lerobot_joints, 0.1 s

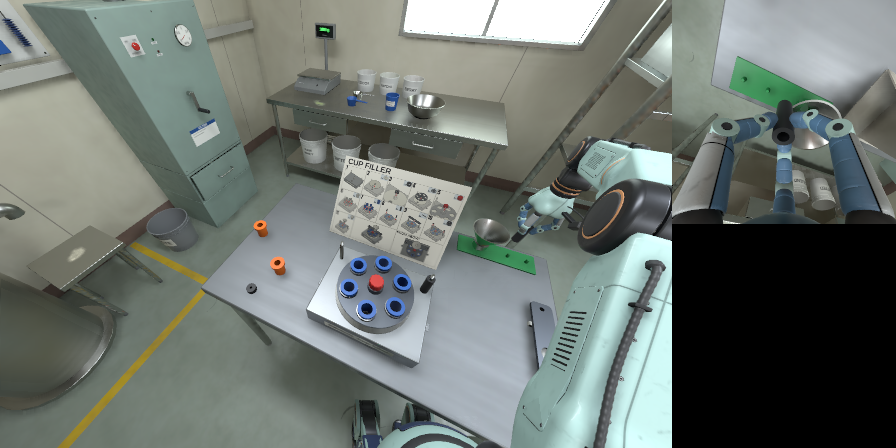R joints 32 45 55 4 72 -98, 540 -339 176, 0 -1 -100, 42 91 -1, 17, tips 0 -17 145, 14 8 145, -14 9 145. Torso joints 260. Base. Camera 52 215 706, 66 5 -75, 7 -100 0
{"j1.pos": 31.7, "j2.pos": 45.3, "j3.pos": 55.5, "j4.pos": 4.2, "j5.pos": 71.5, "j6.pos": -98.0, "grip.pos": 12, "thumb_x.pos": 0.0, "thumb_y.pos": -16.5, "thumb_z.pos": 145.3, "index_x.pos": 14.0, "index_y.pos": 7.8, "index_z.pos": 144.9, "middle_x.pos": -13.9, "middle_y.pos": 8.7, "middle_z.pos": 145.1, "t1.pos": 259.8, "forward.pos": 0.0, "left.pos": 0.0, "turn_left.pos": 0.0}

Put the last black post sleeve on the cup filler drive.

{"j1.pos": 28.7, "j2.pos": 37.6, "j3.pos": 67.1, "j4.pos": 3.9, "j5.pos": 67.9, "j6.pos": -95.2, "grip.pos": 1, "thumb_x.pos": 0.0, "thumb_y.pos": 5.6, "thumb_z.pos": 132.3, "index_x.pos": -12.8, "index_y.pos": -7.8, "index_z.pos": 125.9, "middle_x.pos": 13.9, "middle_y.pos": -7.5, "middle_z.pos": 125.0, "t1.pos": 259.7, "forward.pos": 0.0, "left.pos": 0.2, "turn_left.pos": 0.0}
